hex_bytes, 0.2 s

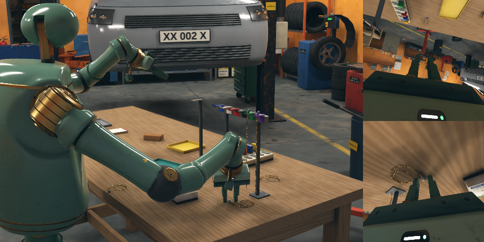R 142 579 1372, 2 92 39, -100 4 -5, 23. L -77 239 1791, 71 57 41, -51 1 86, 20. Base. Camera 595, -1 23 97, 100 2 0

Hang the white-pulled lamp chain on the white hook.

7F7800820800800800CA3800800800800800800D08800800800
